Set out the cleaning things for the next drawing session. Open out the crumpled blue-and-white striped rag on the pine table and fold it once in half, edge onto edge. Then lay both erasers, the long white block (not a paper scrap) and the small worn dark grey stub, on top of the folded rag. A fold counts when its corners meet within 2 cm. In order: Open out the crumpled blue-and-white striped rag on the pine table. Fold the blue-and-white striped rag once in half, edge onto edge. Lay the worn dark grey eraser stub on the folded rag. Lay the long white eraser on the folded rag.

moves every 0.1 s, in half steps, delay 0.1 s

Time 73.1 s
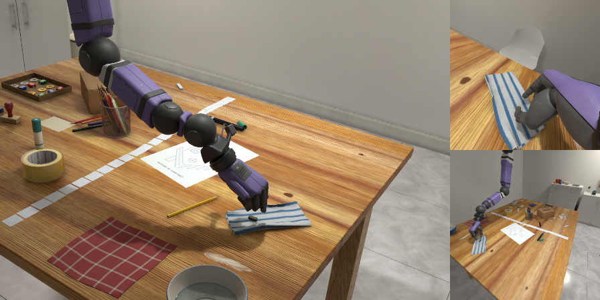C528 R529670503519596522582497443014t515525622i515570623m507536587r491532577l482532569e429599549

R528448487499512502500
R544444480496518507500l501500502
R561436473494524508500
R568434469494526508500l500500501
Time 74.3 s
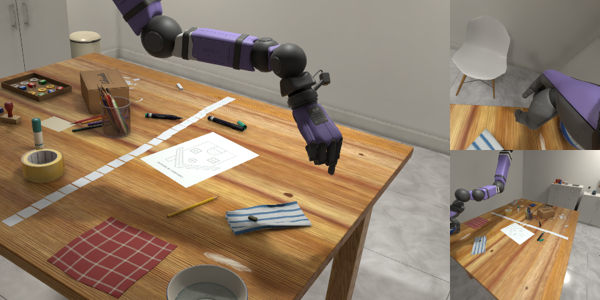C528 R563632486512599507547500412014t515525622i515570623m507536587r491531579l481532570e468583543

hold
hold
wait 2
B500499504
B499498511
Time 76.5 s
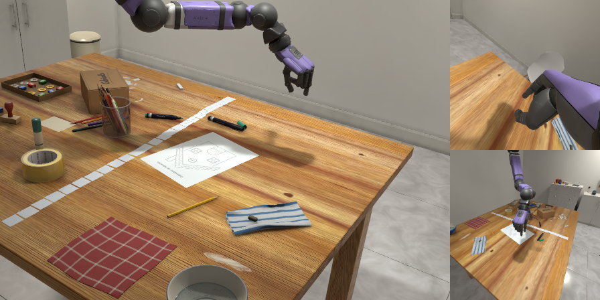C528 R560630600506599511590500456014t515525622i515570623m507536587r491531579l481532570e452580591

B478493583
B479494582
B479495581
B480497579
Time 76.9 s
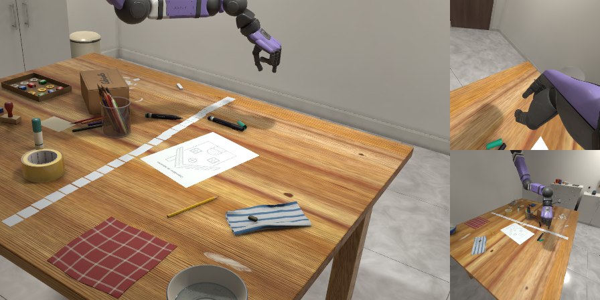C528 R540630646503599512598500480014t515525622i515570623m507536587r491531579l481532570e438580610

B480499576
B481500573
B483500569
B485501564
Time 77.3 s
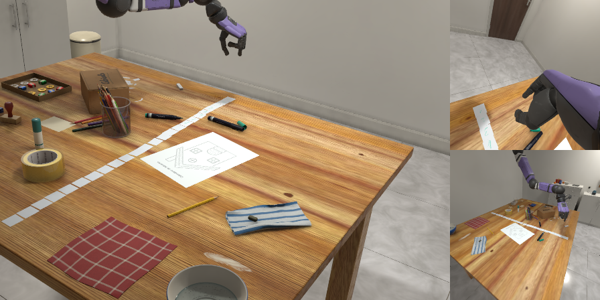C528 R513630684500599513600500503014t515525622i515570623m507536587r491531579l481532570e421580626

B486502559
B488503554
B490503549
B491502542
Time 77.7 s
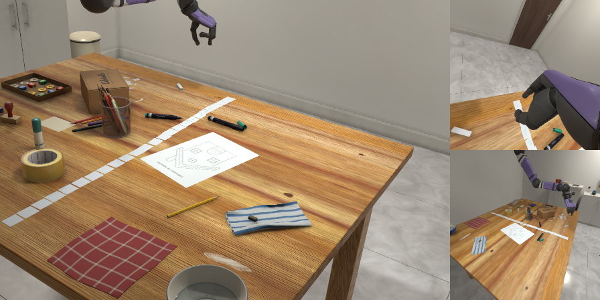C528 R484630712497599512597500523014t515525622i515570623m507536587r491531579l481532570e405580637

B492502535
B494502529
B496502522
B498501515
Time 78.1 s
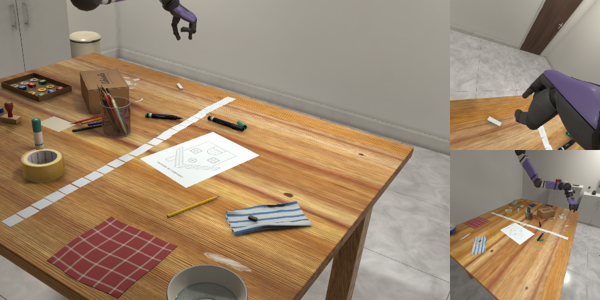C528 R469630723496599512595500532014t515525622i515570623m507536587r491531579l481532570e399580641

B499500507
hold
hold
hold
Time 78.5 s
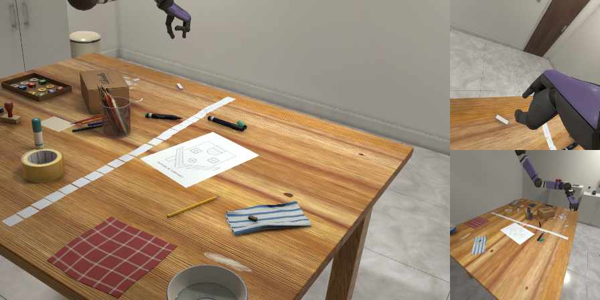C528 R464630726496599512594500535014t515525622i515570623m507536587r491531579l481532570e397580642

hold
R500502500
R500512500e500512500
R500528500e500528500
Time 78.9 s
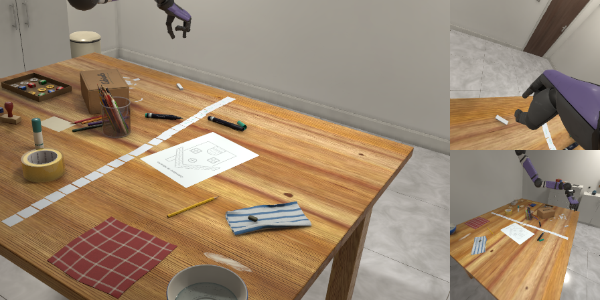C528 R465631726496599512594500535014t515525622i515570623m507536587r491531579l481532570e397581642

R500542500e500540500
R500550500e499544498
R500550500e499544498
R500544500e500542500
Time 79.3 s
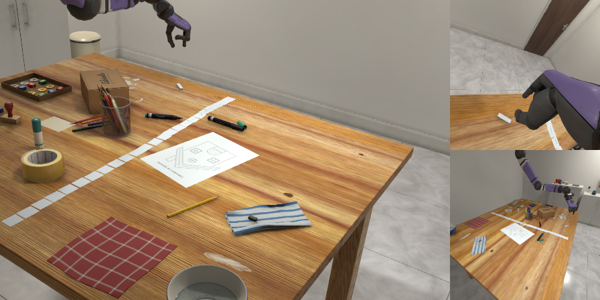C528 R465641726496599512594500535014t515525622i515570623m507536587r491531579l481532570e397588642

R500538500e500542500
R500528500e499540503
hold
hold
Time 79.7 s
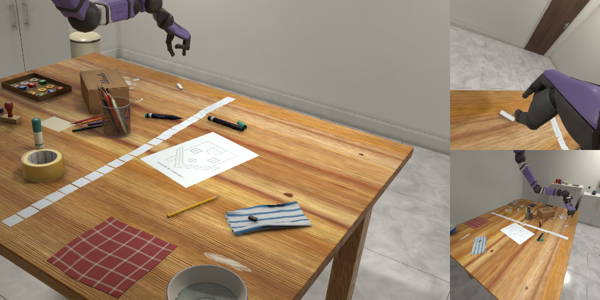C528 R465648726495599512594500535014t515525622i515570623m507536587r491531579l481532570e397597642

hold
hold
hold
R501526497
R501552493500502500500
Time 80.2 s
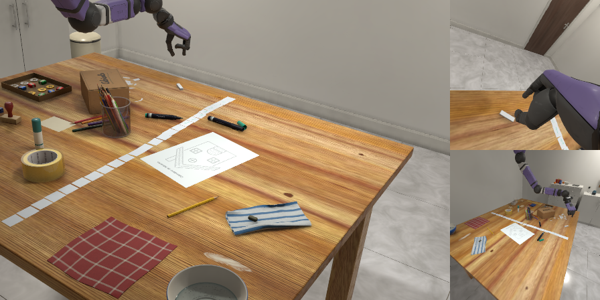C528 R465648726496599512594500535014t515525622i515570623m507536587r491531579l481532570e397598642

R501574488
R503580492500502500500
R502572495
R501554497
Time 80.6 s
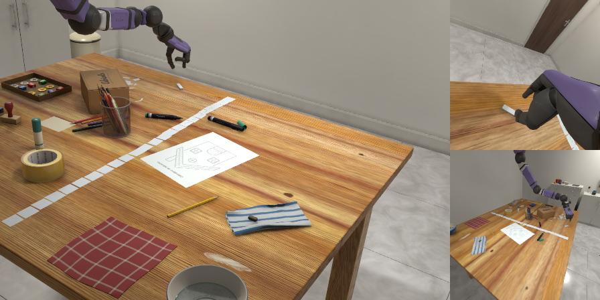C528 R465664724495599511594500534014t515525622i515570623m507536587r491531579l481532570e398598640

R500530500
hold
hold
hold
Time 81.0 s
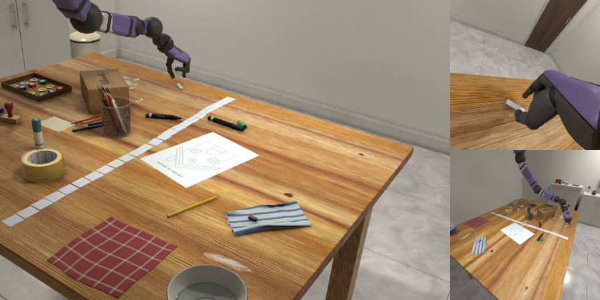C528 R465670724496599512594500534014t515525622i515570623m507536587r491531579l481532570e399598641

hold
hold
R503512501
R503522503
R503526503
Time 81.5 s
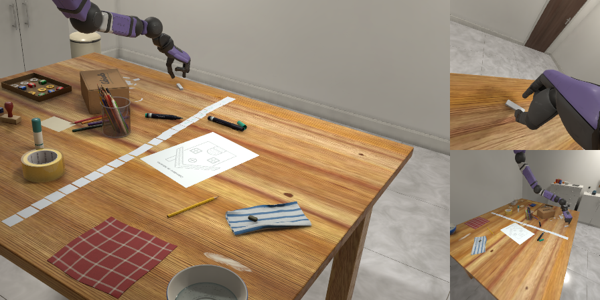C528 R465671725496599512594500533014t515525622i515570623m507536587r491531579l481532570e399597642

R502524504500498500500
R501524502
R501524502
R501522502
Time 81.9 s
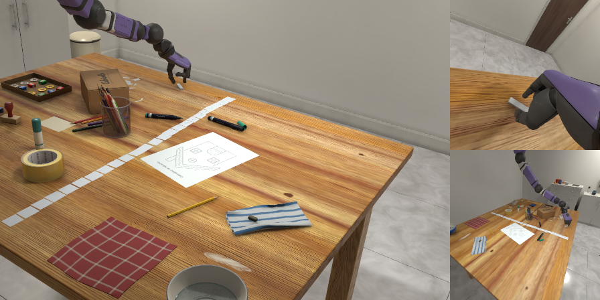C528 R466676725495599511594500534014t515525622i515570623m507536587r491531579l481532570e401595644

R499520498
R499512498
hold
hold
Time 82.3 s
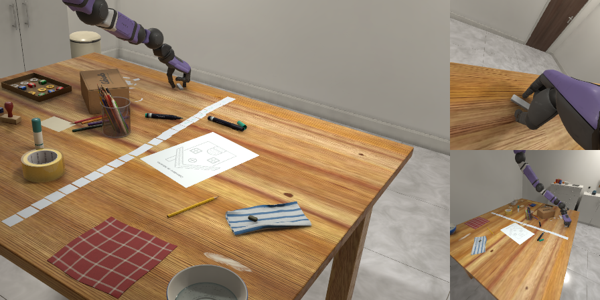C528 R466680725495599512594500534014t515525622i515570623m507536587r491531579l481532570e402592646

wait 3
R499502498
Rt501500500
hold
hold
Rt500505500i501492499
hold
hold
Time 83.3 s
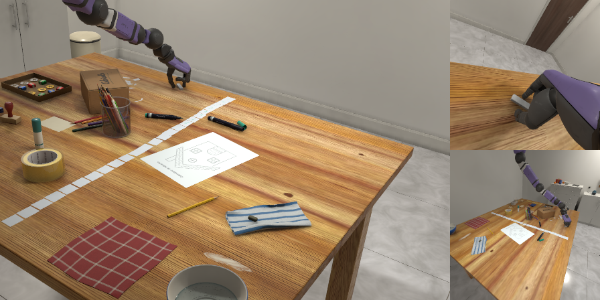C528 R466680725495599512594500534010t515526622i516566623m507536587r491531579l481532570e402592646

Rt500505500i500499500
hold
Rt500505500
Rt500505500i500496500
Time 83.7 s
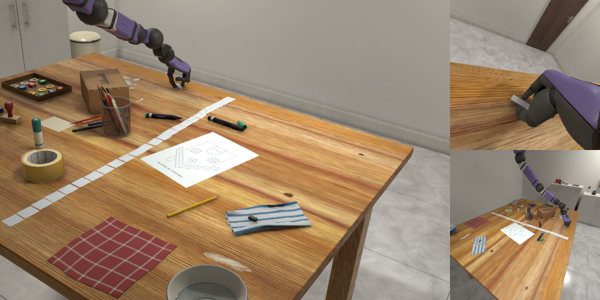C528 R466680725495599512594501534005t515530622i516563622m507536587r491531579l481532570e402592646

Rt500506500
Ri501495499
Rt500506499i501495499
Rt500504498i500497499r500500499l501500500
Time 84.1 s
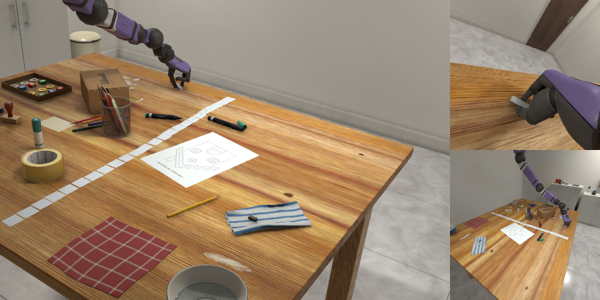C528 R466680725495599512594500534000t515533623i516560622m507536587r491531579l481532570e402592646

Rt501509496i501493498m500499497r500499497l501499498
Rt501513495i501489497m500498496r500499496l502499496
Ri502488497m500498496r500499496
Rt501511496m500498496r500499496l502499496
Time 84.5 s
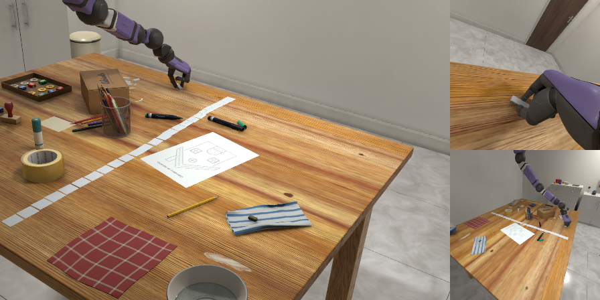C528 R466680725495599511594500534000t515535622i516559622m507535584r491531576l482532567e402592646

Rm500498496r500499496l501499496
Rm500499496r500499496l501499496
Rt501512496i501490497m500499496r500499496l501500496
Rm500499496r500499496l501500496
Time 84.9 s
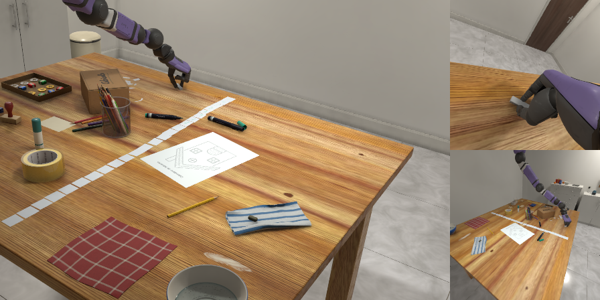C528 R466680725495599512594500534000t515534622i517558621m507533579r492529572l483530562e402592646

R500490500m500499496r500499496
R500472500m500499496r500499496l500500498
R500450500m500500496r500500496l500500498
R500432500
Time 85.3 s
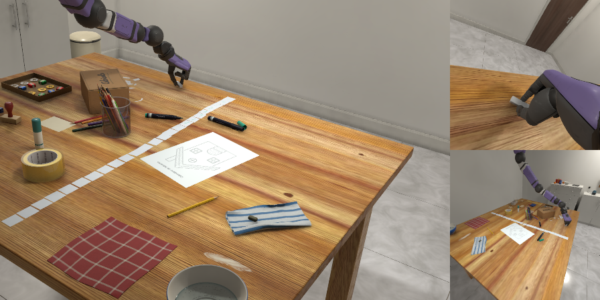C528 R466676725495599512594500534000t515534622i516558621m507532574r492528568l483530558e401594644

R500426500m500500497r500500497l500501499
R498424501
R499424503501500497500m500501498r500500497
R500426500500500496500
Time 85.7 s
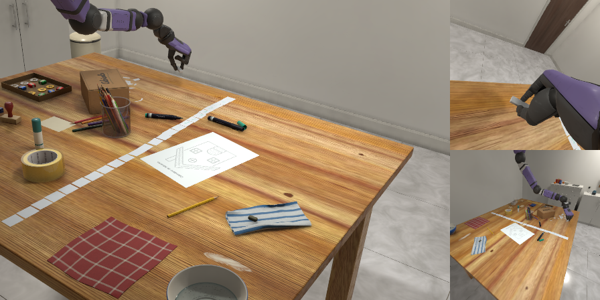C528 R466658725496599512594499534000t515534622i516558621m507532571r492528565l483531556e397599640

R500426500504502489500
R498426501508504479500
R493430499510504469500
R493430499511504466500
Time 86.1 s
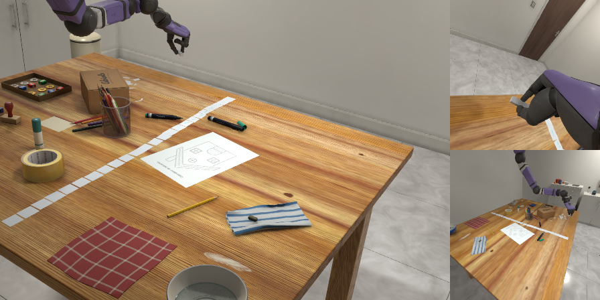C528 R466643725508598516594487532000t515534622i516558621m507533570r492528564l483531556e395600639

R497438497509504472500
R497454499508504479500
R498472501505502487500
hold
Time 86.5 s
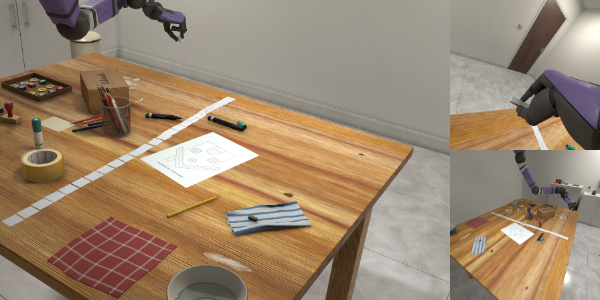C528 R465631725527594523590468528000t515534622i516558621m507533570r492528564l483531556e389603637

hold
hold
R500500500
B501500498
B501500493
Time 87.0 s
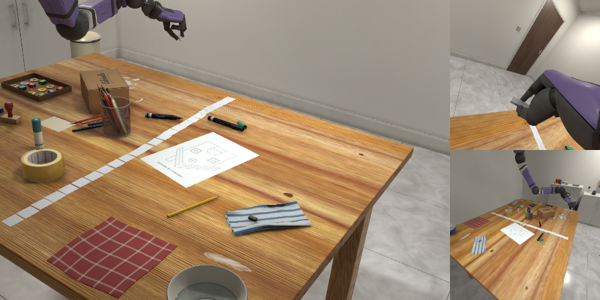C528 R466630725528593523590466528000t515534622i516558621m507533570r492528564l483531556e389603637

B502499485
B504498476
R502500499499500498500 B506497468
B508497461
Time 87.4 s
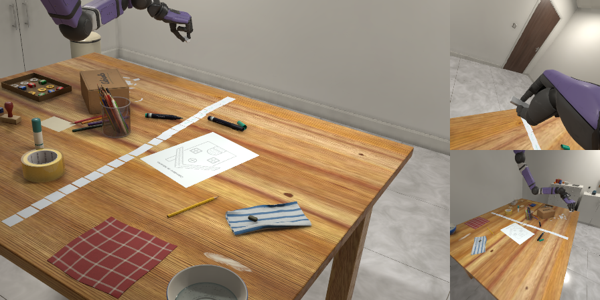C528 R474630719529593521591466523000t515534622i516558621m507533570r492528564l483531556e392603636

B509497454
B510497447
B512497441
B514497436
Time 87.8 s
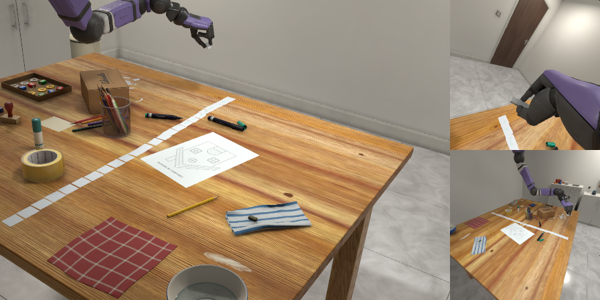C528 R499630697533593516594466507000t515534622i516558621m507533570r492528564l483531556e405603629

B515497431
B516497427
B517498423
B518500421
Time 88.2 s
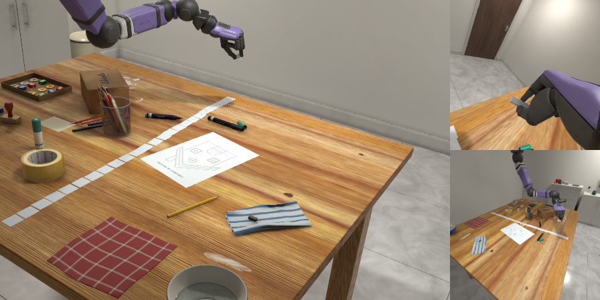C528 R523630668535593509593466490000t515534622i516558621m507533570r492528564l483531556e416603621

B519501419
B519502418
B519503418
Rt502512496 B519504419
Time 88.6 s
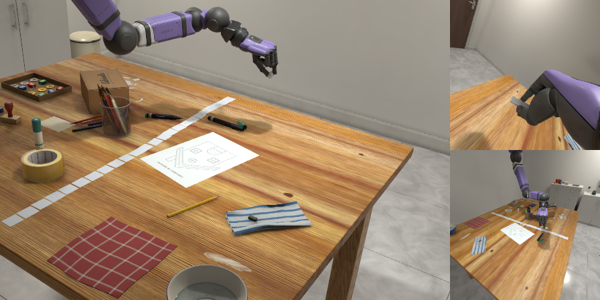C528 R548630627536593500588466467000t515534622i516558621m507533570r492528564l483531556e431603608

B518505420
B516506422
B515506425
B514507429
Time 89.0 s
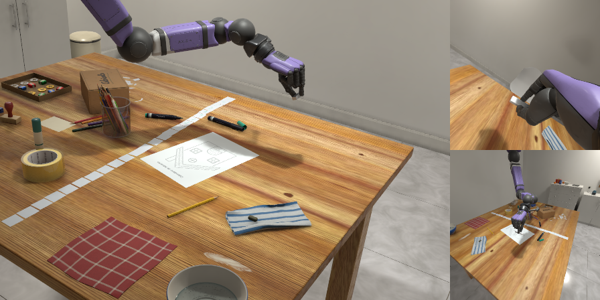C528 R562630578535593491576466444000t516534622i516558621m507533570r492528564l483531556e446603588

B513508434
B511507439
B509506445
B508506452
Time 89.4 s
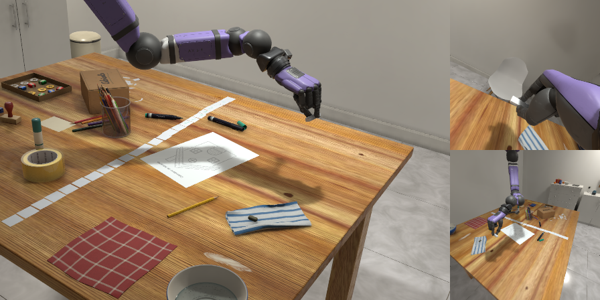C528 R565630547533593485565466432000t516534622i516558621m507533570r492528564l483531556e452603578

B506506459
B505505466
B504503473
B502502481
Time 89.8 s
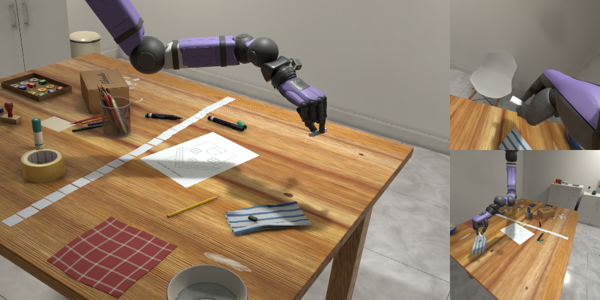C528 R565630526531593481557466425000t516534622i516558621m507533570r492528564l483531556e456603570

B501501489
hold
hold
hold
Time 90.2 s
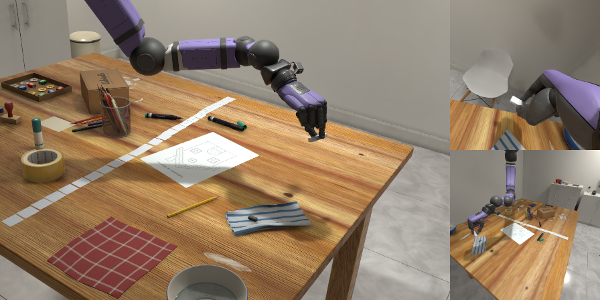C528 R564630521530593480555466423000t516534622i516558621m507533570r492528564l483531556e457603567

R491516493504502504500
R482534486509502505500
R472556479513502509500
R463572472517504512500
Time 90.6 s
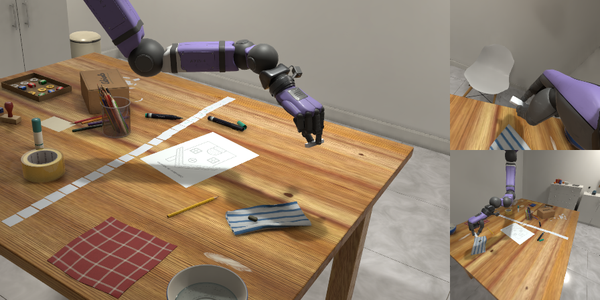C528 R561635519527595484555471422000t516534622i516558621m507533570r492528564l483531556e456603566

R460580468520506514500
R460582468522506516500
R461580470522506516500
R465576471520506514500
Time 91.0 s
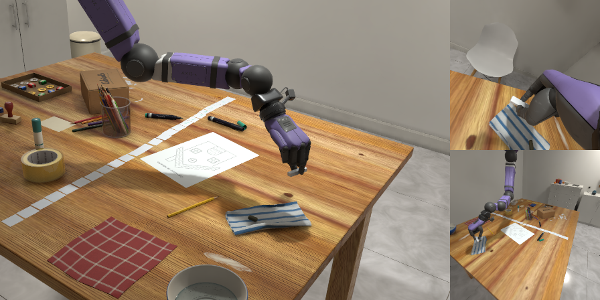C528 R552653513516599498554489416000t516534622i516558621m507533570r492528564l483531556e452606561

R474568481515504508500
R485560488
R491558493502500502500
R496556498
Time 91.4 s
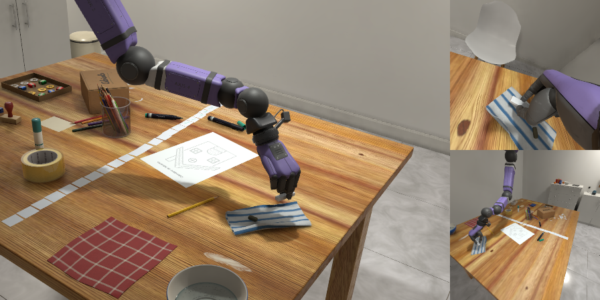C528 R547668509511599506552500415000t516534622i516558621m507533570r492528564l483531556e450606557

R500544500
R500532500
R500522498
R500518500
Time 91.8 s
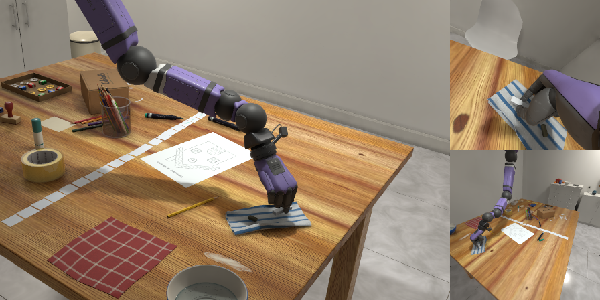C528 R547677509510599506552500415000t516534622i516558621m507533570r492528564l483531556e451606556

R500510500
hold
hold
R500500500
Rt501509497i501493498
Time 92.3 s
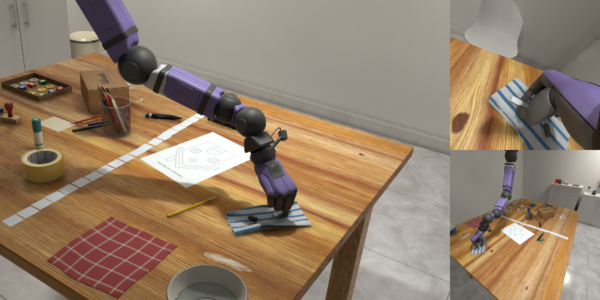C528 R547679509510599506552500415000t516534622i516558621m507533570r492528564l483531556e451605556

Rt500503499i500497499r500500499
Rt500499500i500501500r500501500
Rt500498500i500501500r499500500
Rt500497500i499502501r500500499
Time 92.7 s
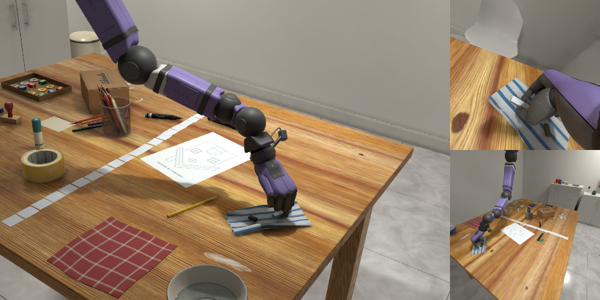C528 R547679509510599506552500415000t515533622i516560622m507533570r492529565l483531556e451605556

Rt500496500i499503501r500500499
Rt500493500i499508501m500500506r500500503l500500502
Rt500496500m500501506l500500505
Rm500502508r499502509l500500507
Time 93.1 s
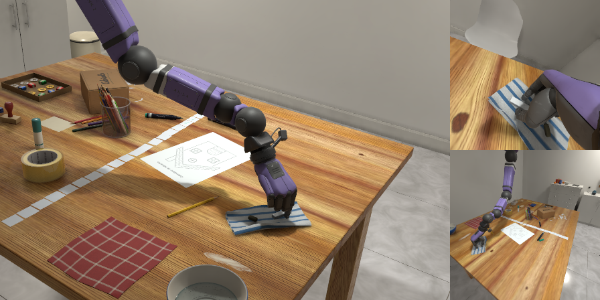C528 R547679509510599506552500415007t515527622i515565623m507533573r492529566l483531557e451605556

Rm500501504l500501510
R500496500m500500507r500501504l500500505
R500480500m500501506r500501503
R500460500m499502507r500501503l500501502
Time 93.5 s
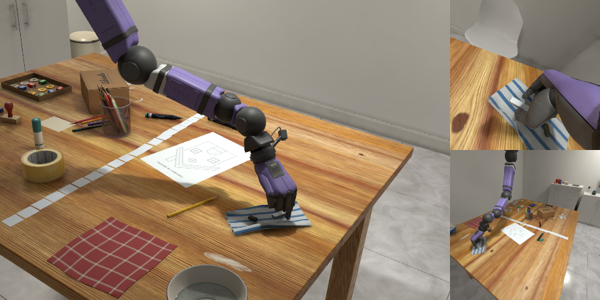C528 R547678509510599506552500415010t515527622i515568623m507534581r491530575l482531566e451605556

R496446498
R491442495500498500500l500501505
R483450492498490500500m500501501r500500501
R474458487496482500500l500500502
